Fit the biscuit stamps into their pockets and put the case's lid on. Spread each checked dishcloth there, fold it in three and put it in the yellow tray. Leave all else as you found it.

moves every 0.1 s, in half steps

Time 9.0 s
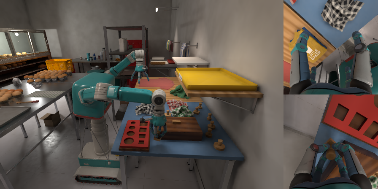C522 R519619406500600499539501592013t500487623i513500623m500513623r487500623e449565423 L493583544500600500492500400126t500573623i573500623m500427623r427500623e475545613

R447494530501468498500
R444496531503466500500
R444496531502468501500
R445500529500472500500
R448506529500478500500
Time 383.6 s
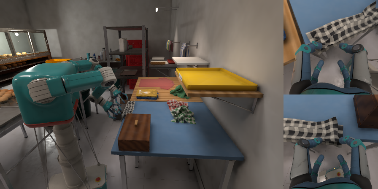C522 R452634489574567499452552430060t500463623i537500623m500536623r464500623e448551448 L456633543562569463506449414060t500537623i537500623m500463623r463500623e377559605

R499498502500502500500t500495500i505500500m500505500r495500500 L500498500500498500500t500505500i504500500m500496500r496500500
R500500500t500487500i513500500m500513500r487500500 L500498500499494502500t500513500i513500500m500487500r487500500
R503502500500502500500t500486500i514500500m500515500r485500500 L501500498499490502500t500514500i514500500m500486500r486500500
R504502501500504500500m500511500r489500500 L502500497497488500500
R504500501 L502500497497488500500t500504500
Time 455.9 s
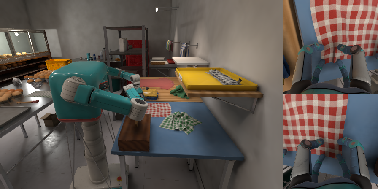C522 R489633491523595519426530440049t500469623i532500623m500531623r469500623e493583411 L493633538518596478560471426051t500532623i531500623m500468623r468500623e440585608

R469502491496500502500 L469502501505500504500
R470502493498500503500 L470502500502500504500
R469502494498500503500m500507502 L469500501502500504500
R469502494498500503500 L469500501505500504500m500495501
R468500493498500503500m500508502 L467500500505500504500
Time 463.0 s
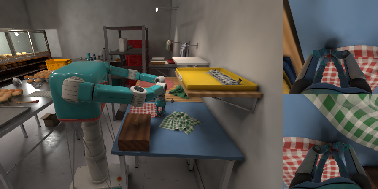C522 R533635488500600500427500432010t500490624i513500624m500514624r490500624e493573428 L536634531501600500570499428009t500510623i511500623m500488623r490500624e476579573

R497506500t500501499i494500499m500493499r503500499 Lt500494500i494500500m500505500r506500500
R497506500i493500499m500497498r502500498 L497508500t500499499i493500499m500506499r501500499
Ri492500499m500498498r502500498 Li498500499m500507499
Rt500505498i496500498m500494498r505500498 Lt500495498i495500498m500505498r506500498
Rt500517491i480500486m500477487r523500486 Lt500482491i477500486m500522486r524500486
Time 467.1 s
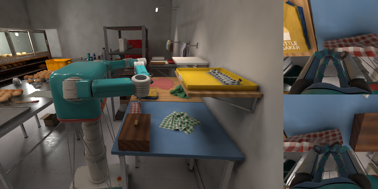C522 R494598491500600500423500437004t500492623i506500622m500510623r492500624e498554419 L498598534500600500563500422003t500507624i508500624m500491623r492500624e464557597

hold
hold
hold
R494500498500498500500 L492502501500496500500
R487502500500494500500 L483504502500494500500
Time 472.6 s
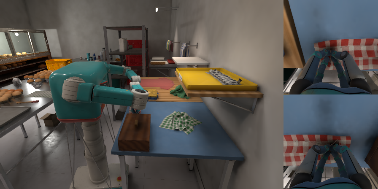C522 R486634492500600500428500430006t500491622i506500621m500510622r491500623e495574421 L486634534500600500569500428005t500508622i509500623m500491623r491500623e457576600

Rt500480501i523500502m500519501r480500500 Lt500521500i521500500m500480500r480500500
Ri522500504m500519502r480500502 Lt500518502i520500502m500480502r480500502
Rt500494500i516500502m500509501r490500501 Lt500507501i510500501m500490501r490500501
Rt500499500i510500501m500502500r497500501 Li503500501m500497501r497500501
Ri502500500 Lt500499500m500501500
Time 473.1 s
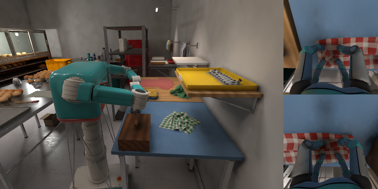C522 R486634492500600500428500430043t500472623i532500623m500528623r471500623e495574421 L486634534500600500569500428045t500529623i528500623m500471623r471500623e457576600

Rt500503499i495500499m500496499r504500499 Lm500501500r501500500
R498500499t500507498i487500497m500490497r510500497 L500500500
R500502497t500510497i483500495m500485495r515500495 L502502501
R502502497t500507498i488500497m500490497r510500497 L502502504
R504500495i496500499m500496499r504500499 L504500505
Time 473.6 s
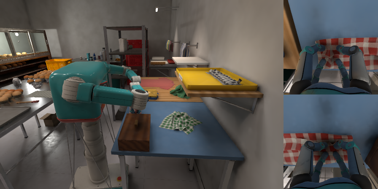C522 R486635492500600500428500430022t500481620i517500619m500516619r484500619e495574420 L486634535500600500569500428043t500528623i528500623m500472623r472500623e457576600

R504500495t500500501i501500501m500501501r499500501 L505500506500498500500
R504500495i503500502m500503502r497500502 L505500504
R504500495t500498501i504500502m500504502r496500502 L505500504
R504500495t500498501i503500502m500503502 L504500505
R505500494i503500502m500503502 L505500506
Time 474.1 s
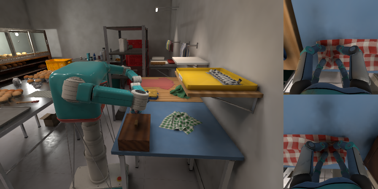C522 R488635490500600500428500430025t500481621i518500621m500519621r481500621e495574419 L488634536500600500570500429043t500528623i526500623m500472623r472500623e456576601

R505500494i504500502r498500501 L505500506
R505500494t500499501r498500501 L506500505i503500501
R505502494 L506500505i504500501
R505502494t500499501m500502501 L505500504
R502500494 L502500504i505500501
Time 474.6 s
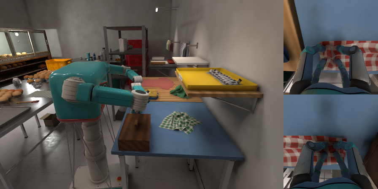C522 R489635489500600500428500430026t500480622i518500621m500519622r479500622e495574418 L489634537500600500570500428043t500528623i526500623m500472623r472500623e456576601

L500500503500500500500
Li505500501
Li504500501
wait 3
R494500498 L494500501
R484500498 L487500500500502500500t500499500
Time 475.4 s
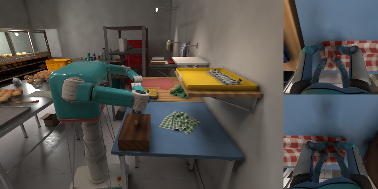C522 R489635489500600500428500430027t500479623i519500621m500520622r479500622e495574417 L489634537500600500570500428043t500528623i529500623m500472623r472500623e456576601

R477500497500502500500 L483500500500504500500i502500501
R473500499500504500500 L479500501
R473500499 L479500501500502500500
R473500499499504502500 L479500501500504500500i501500501
R473500499 L477500500
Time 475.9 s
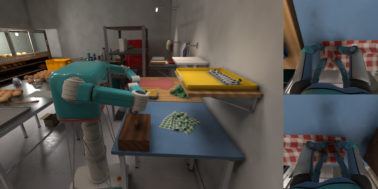C522 R483635489500600500426500432028t500479623i520500622m500520622r479500622e495575418 L484634537500600500567499426042t500527623i529500623m500472623r472500623e454576603

R471500498500504500500 L478500499502504501500
R471500498 L478500499i500500501
R473500499500504500500 L478500499499504502500
R472500501 L477500500i500500501
R472500501499502502500 L479500501500502500500i500500499
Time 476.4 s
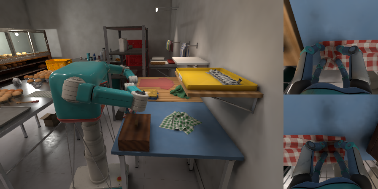C522 R476635489501600500424501435028t500479623i520500622m500520622r479500622e494576419 L479634537500600500565500424042t500527623i528500624m500472623r472500623e452576604

R473500499499504502500 L477500500500504500500
R476500499 L480500500t500501500
R480500500500502500500 L486500499
R486500499 L490500500500502500500
hold
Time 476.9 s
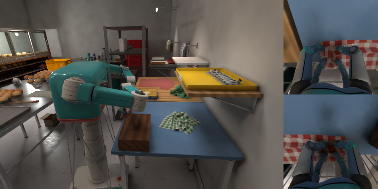C522 R471635489500600500423500436028t500479623i520500622m500520623r479500622e494577421 L475635537500600500563500423042t500528623i528500623m500472623r472500623e451576605

hold
hold
R494500501 Li500500501
Lm500500501
R493500500 L497498500
R492500501 L494500501
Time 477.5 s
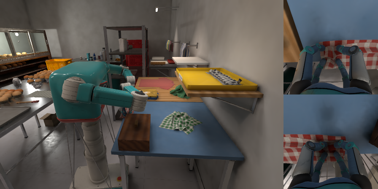C522 R470635489500600500423500436028t500479623i520500622m500520623r479500622e494577421 L475635537500600500563500422042t500528623i528500623m500473623r472500623e451576605

R492500501 L494500501m500499500
R492500501
L497500500
hold
hold
R496492499 L497492500
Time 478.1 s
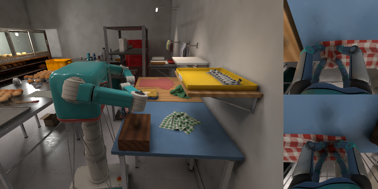C522 R469635489500600500423500437028t500479623i520500622m500520623r479500622e494577421 L474634537500600500563500422042t500528623i528500623m500473623r472500623e450576605

R496482499 L497484500t500500501
R497472500 L500472500
R500466500t500496500i504500501m500505500r495500501 L500466500t500499500i500500499
R500464500t500494500i506500501m500507500r493500501 L501462498t500500499
R500464500 L501464498
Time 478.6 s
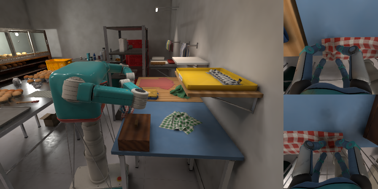C522 R469627489500600500423500436038t500474623i525500623m500525623r474500623e495573422 L475627537500600500563500422043t500528623i528500623m500472623r472500623e451572606

R500470500t500497500r497500500 L500470500
R500478500 L502478501
R500488500 L500488500
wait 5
L500498500
hold
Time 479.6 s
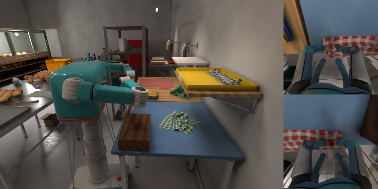C522 R470624489500600500423500436042t500473623i527500623m500528623r473500623e495571422 L475623537500600500563500422043t500528623i528500623m500472623r472500623e452570606

hold
L498498499
hold
B499500501
B492500505
R498498499 B479500513
L493496500500500500500 B466499522
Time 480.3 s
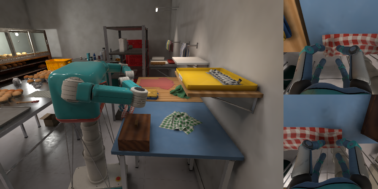C522 R466624489499600500424499435042t500473623i527500623m500528623r473500623e491571422 L471624538500600500564500423043t500528623i528500623m500472623r472500623e446570606

B455500530
R496498502 B446500535
L497496500 B443500541
B443501543
B448502542
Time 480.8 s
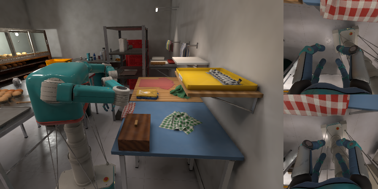C522 R435624490500600500430500428042t500473623i527500623m500528623r473500623e468571426 L435623539500600500571500430043t500528623i528500623m500472623r472500623e405569605

B456502541
B469502538
B484503532
hold
hold
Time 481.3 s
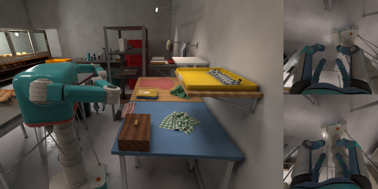C522 R419624492500600500436500423042t500473623i527500623m500528623r473500623e457571431 L416623541500600500577500436043t500528623i528500623m500472623r472500623e380570604

R502498497 L501498498
R497496498
R496496499
hold
hold
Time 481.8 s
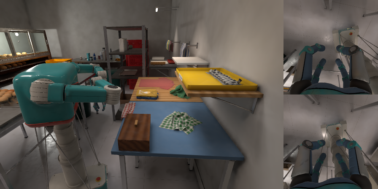C522 R419624492500600500437500423042t500473623i527500623m500528623r473500623e457571431 L415624541500600500577500436043t500528623i528500623m500472623r472500623e379570603

hold
Rt500499500i501500500m500501500r499500500 Lt500501500i501500500m500498500r498500500 B500500500
R503500500501502496500t500490500i510500500m500509500r490500500 L506500499500502497500t500510500i510500500m500490500r490500500
R508500499500502490500t500482500i518500500m500518500r482500500 L514500498498504493500t500518500i518500500m500482500r482500500
R516502499498504486500t500476500i524500500m500524500r476500500 L524502498496506489500t500524500i524500500m500476500r476500500
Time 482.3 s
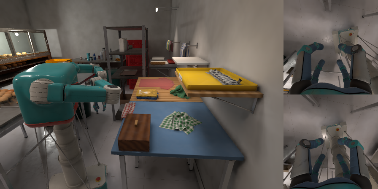C522 R420624492503600500436502423059t500463623i535500624m500536623r464500623e457570431 L417624540502600499576498435061t500537623i536500623m500464623r464500623e379570603

R521504499499504482500t500474500i527500500m500527500r473500500 L530504500494508485500t500525500i527500500m500473500r473500500
R520504497500504480500t500477500i525500499m500525500r475500500 L531504499495510484500t500522500i524500500m500476500r476500500
R520504497500506480500 L531504499495510484500t500514499m500485499
R521506499500506480500m500508499 L532504497495510484500t500507500m500493499
R521506499500506480500 L533506500495508484500
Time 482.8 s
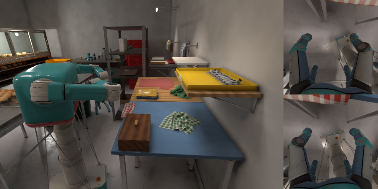C522 R427626492521598499434513426121t500433623i567500623m500567624r433500624e457568434 L426625540516598493569484429121t500567623i567500623m500434624r433500624e377571604

R520506497499506482500 L531506499495508484500
R520506497497504480500 L531506499495508484500
R521506499499504479500 L532506497495510484500
R521506499500506480500 L530508497494510485500
R521508499502506481500 L527508498496506482500
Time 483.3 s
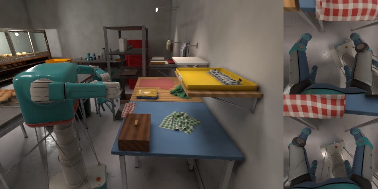C522 R433629491539592496433525430123t500432623i568500623m500568623r432500624e456566437 L436628539529595486559470425122t500568623i567500623m500433623r433500624e376574604

R521510499500504483500 L524508498497502480500
R520510497499502482500 L522510497497502480500
R520510497499502482500e494486515 L524510498499502479500
R521512499500502483500e494484515 L522512497499500479500
R521512499500502483500e494486515 L522512497497500480500
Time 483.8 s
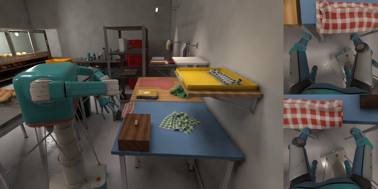C522 R440632491554584495437536431123t500432623i568500623m500568623r432500624e454564440 L443631539547587483551458425122t500568623i567500623m500433623r433500624e373579604

R522512497502504481500e492496514 L522514497497500480500
R522510497502504481500e492504511 L521514499499500479500
R520512497500502483500e492506511 L521512499499502479500
R518512499500502483500 L521510499499502479500
R518510499500504483500 L521510499499500479500
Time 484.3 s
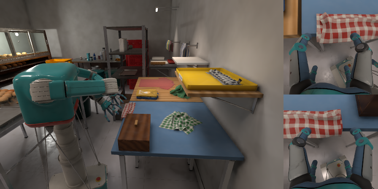C522 R446636490567574494442547434123t500432623i568500623m500568623r432500624e452564443 L450635538562576481541448425122t500568623i567500623m500433623r433500624e369586602

R518508499500504483500e488494519 L520510497497500480500
R528510496500502487500e492486514 L528510496496500485500
R535510497500500493500e499486504 L535510497499500492500
R534508495e506496492 L535508497
R528504496e507500490 L528506496
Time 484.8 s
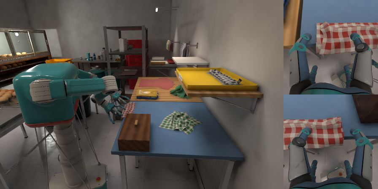C522 R454639490574567493446553435123t500432623i568500623m500568623r432500624e451562445 L458638538570569480535443426122t500568623i567500623m500433623r433500624e370592599

R514500498 L514500498
hold
hold
hold
R500498500
R503498500 L503498500
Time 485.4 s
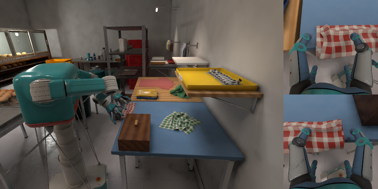C522 R457639489574567493446553435123t500432623i568500623m500568623r432500624e452562444 L460639537570568480535443426122t500568623i567500623m500433623r433500624e372593598

R510498497 L510498500
R518498496 L520498497
R528498496498500499500 L525496497
R532498497 L530496497500500497500
R534496495 L532498497
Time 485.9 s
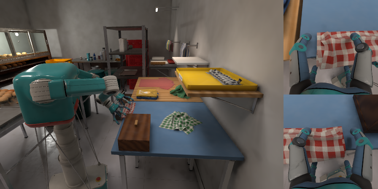C522 R464639489574567492446552434123t500432623i568500623m500568623r432500624e453561442 L467639537571568480534442426122t500568623i567500623m500433623r433500624e376593596

R528496496 L530496497
R521498496 L521496499
R512498497 L513498500
hold
R500496500
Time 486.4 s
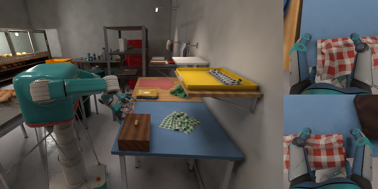C522 R468639488574567492446552434123t500432623i568500623m500568623r432500624e455561440 L472639537571568480534442426122t500568623i567500623m500433623r433500624e379593594

hold
hold
hold
R496496499t500505500i495500500m500496500r503500500 L497496500t500496500i496500500m500504500r503500500
R493496500m500495500r504500500 L494494501t500495500r504500500
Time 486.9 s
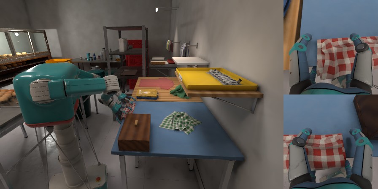C522 R468639488574567492446552434117t500435623i565500623m500566623r434500624e455560440 L471639537571568480534442426118t500566624i565500624m500435623r435500624e379593594

R493494502t500504500i495500500m500495500 L494494501i496500500m500504500
R494494501t500503500i495500500m500495500r503500499 L496494499t500497500i496500500m500504500r503500500e502490504
R496494499i495500500m500495500r503500499 L496494499i496500500m500504500r503500500e502490504
R496494499t500502500i495500500m500495500r504500500 L496494499t500498500i496500500m500504500r503500500e498496503
Rt500502500i495500500m500495500r505500500 L494494501t500497500i496500500m500504500r503500500e495500504
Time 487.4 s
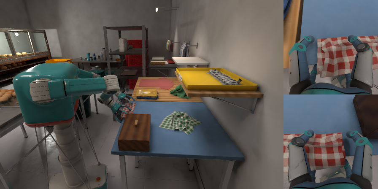C522 R467638488574567492446552434105t500440623i557500623m500558623r440500623e455560440 L470638537571568480534442426107t500561624i559500623m500441623r439500624e379592595

R496494499t500503500i495500500m500495500r505500500 L494494501i496500500m500504500r503500500
R496494499t500503500i495500500m500495500r505500500 L496494499t500497500i496500500m500504500r504500500
R496494499t500503500i495500500m500495500r505500500 L497494500t500497500i496500500m500504500
R494494501t500504500i495500500m500495500r505500500 L497494500t500497500i496500500m500504500r504500500
Rt500504500i495500500m500495500r505500500 L494494501t500497500i496500500m500504500r504500500
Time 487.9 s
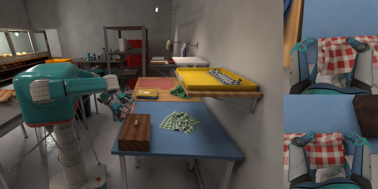C522 R466637488574567492446552434093t500445623i550500623m500551623r447500623e454560441 L470637537571568480534442426097t500556624i553500623m500447623r444500624e378591596

R494496501t500504500i495500500m500495500r505500500 L493494500t500497500i496500500m500505500
R493496500t500504500i495500500m500495500r505500500 L493496500t500497500i496500500m500505500r504500500
R493496500t500504500i495500500m500495500r505500500 L494496498t500496500i496500500m500505500r504500500
R493496500t500504500i495500500m500495500r505500500 L494494501i496500500m500505500r504500500
R493494500t500504500i495500500m500495500r505500500 L494494501t500496500i495500500m500505500r504500500
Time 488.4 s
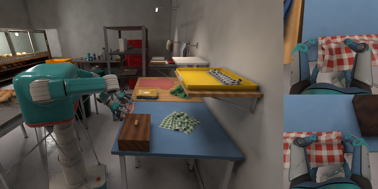C522 R464637488574567492446552434080t500451623i543500623m500544623r454500623e454559441 L468636537571568480534442426085t500551624i548500623m500454623r450500624e377591596

Rt500504500i495500500m500495500r505500500 L493496500t500497500i495500500m500505500r504500500
R494496501t500504500i495500500m500495500r505500500 L493496500t500496500i495500500m500505500r504500500
R493496500t500505500i495500500m500495500r505500500 L494494501i495500500m500505500r504500500
R493496500t500505500i495500500m500495500r505500500 L494494501t500496500i495500500m500505500r505500500
R496496499t500505500i495500500m500495500r505500500 Lt500496500i495500500m500505500r505500500
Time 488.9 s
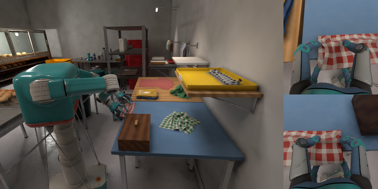C522 R463636488574567492446552434066t500458623i536500623m500537623r461500623e454559441 L467636537571568480534442426072t500546624i541500623m500461623r456500624e376591597

R496496499t500505500i495500500m500495500r505500500 L496496499t500496500i495500500m500505500r505500500
R494496501t500505500i495500500m500495500r505500500 L494496501t500495500i495500500m500505500r505500500
R494496501t500505500i495500500m500495500r505500500 L494496501t500495500i495500500m500505500r505500500
Rt500505500i495500500m500495500r505500500 L496498499t500495500i494500500m500505500r505500500
R496496499t500506500i495500500m500495500r505500500 L496498499t500494500i494500500m500506500r505500500
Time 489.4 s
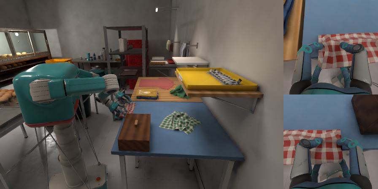C522 R462636488574567492446552434051t500466623i529500623m500530623r468500623e454559442 L466636537571568480534442426058t500538624i533500623m500468623r463500624e376591597

R494496501t500506500i495500500m500495500r505500500 L494496498t500494500i494500500m500506500r506500500
R494496501t500506500i495500500m500495500r505500500 L494496501t500494500i494500500m500506500r506500500
R496496499t500506500i495500500m500495500r505500500 L494496501t500494500i494500500m500506500r506500500
Rt500506500i495500500m500495500r505500500 Lt500494500i494500500m500506500r506500500
R497498500t500506500i495500500m500495500r505500500 L496498499t500494500i494500500m500506500r506500500
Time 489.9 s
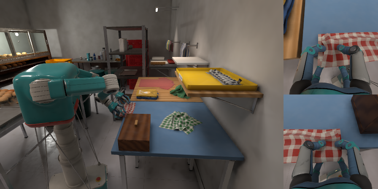C522 R461636489574567492446552434034t500475623i522500623m500523623r475500623e454559442 L465635537571568480534442426039t500529624i525500624m500476623r471500624e375591598

R497498500t500506500i495500500m500495500r505500500 Lt500494500i494500500m500506500r506500500
R497498500t500506500i495500500m500495500r505500500 L497498500t500494500i494500500m500506500r506500500
R496498499t500506500i495500500m500495500r505500500 Lt500494500i494500500m500506500r506500500
Rt500506500i495500500m500495500r505500500 L497498500t500494500i494500500m500506500r506500500
Rt500506500i495500500m500494500r505500500 Lt500494499i494500499m500506499r506500499
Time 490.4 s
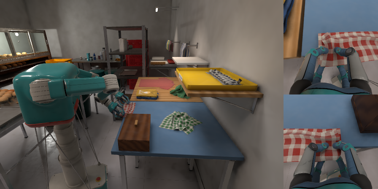C522 R461636489574567492446552434018t500485623i515500623m500516623r482500623e453559442 L464636538571568480534442426022t500519624i516500624m500485624r480500624e375591598

R497500500t500506500i495500500m500494500r505500500 L498498499t500494499i494500499m500506499r506500499
Rt500506500i494500500m500494500r506500500 L498498499t500494500i494500500m500506500r506500500
Rt500506500i494500500m500494500r506500500 L497500500i495500500m500505500r505500500
Rt500506499i493500499m500493499r506500499 Lt500495500i494500500m500506500r505500500
Rt500507499i492500499m500492499r507500499 Lt500494500i492500499m500508499r506500500
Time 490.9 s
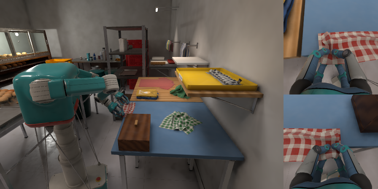C522 R460636489574567492446552434008t500491625i511500625m500512625r487500624e453560442 L464636538571567480534442426010t500512624i512500625m500489625r487500624e374591598

Rt500503499i494500499m500490499r508500499 Lt500494500i491500499m500509499r506500500
Ri496500497m500495497 Lt500494500i496500498m500511500r506500500
Rt500510495i486500493m500485492r512500494 Lt500493499m500507498r508500499
Rt500523486i469500479m500468477r528500480 Lt500497498m500506495r510500498
Rt500532475i458500462m500458461r539500463 Lt500490495i485500493m500516492r515500494
